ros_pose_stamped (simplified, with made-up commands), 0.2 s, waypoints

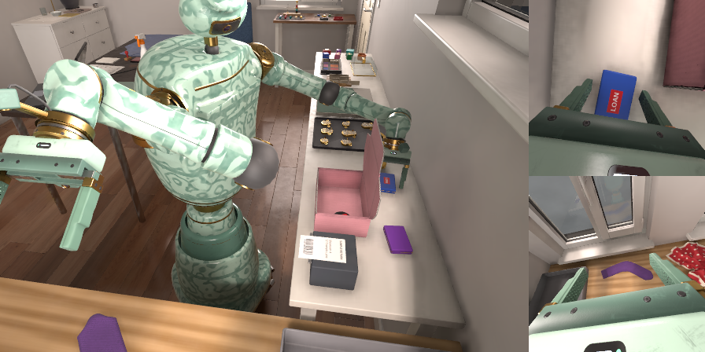R 262 -621 431, 31 -81 -50, -93 -37 1, 110. L 575 261 19, 9 -41 -91, -97 -24 0, 84. Base. Camera 644 -722 713, -39 70 -59, 88 48 -1
right_pose: {position: {x: 0.2615, y: -0.6210, z: 0.4311}, orientation: {x: 0.718, y: -0.484, z: 0.410, w: 0.287}}
right_gripper: {position: 0.1100}
left_pose: {position: {x: 0.5748, y: 0.2613, z: 0.0186}, orientation: {x: 0.768, y: -0.603, z: 0.167, w: 0.134}}
left_gripper: {position: 0.0838}
base: {forward: 0.0000, left: 0.0000, turn_left: 0.000}

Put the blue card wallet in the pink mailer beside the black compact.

right_pose: {position: {x: 0.2615, y: -0.6209, z: 0.4312}, orientation: {x: 0.718, y: -0.484, z: 0.410, w: 0.287}}
left_pose: {position: {x: 0.5748, y: 0.2619, z: 0.0190}, orientation: {x: 0.768, y: -0.603, z: 0.167, w: 0.134}}
left_gripper: {position: 0.0551}
base: {forward: 0.0001, left: 0.0000, turn_left: 0.000}
